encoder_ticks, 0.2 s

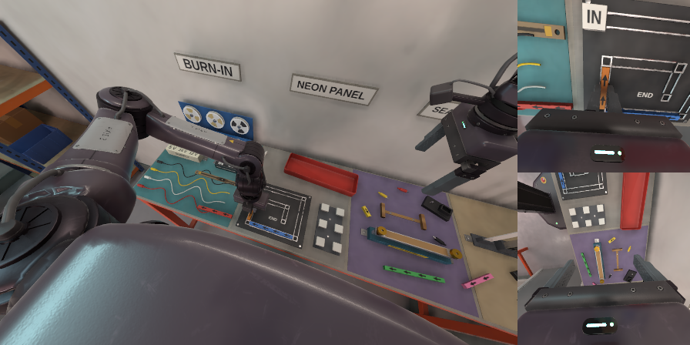R joints 151 41 -135 111 -77 39 -124, 443 -239 1171, 0 0 -100, 100 0 0, 110. L joints 80 39 -110 118 -69 -19 -12, 340 132 845, 0 0 -100, 3 -100 0, 11. Torso joints 776. Base. Camera 121 24 1473, 51 19 -84, 35 -94 0
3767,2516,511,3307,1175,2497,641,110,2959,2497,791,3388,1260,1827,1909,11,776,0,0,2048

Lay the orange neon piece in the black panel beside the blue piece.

3767,2515,511,3306,1175,2497,640,110,2958,2497,790,3386,1262,1826,1907,26,775,0,0,2048
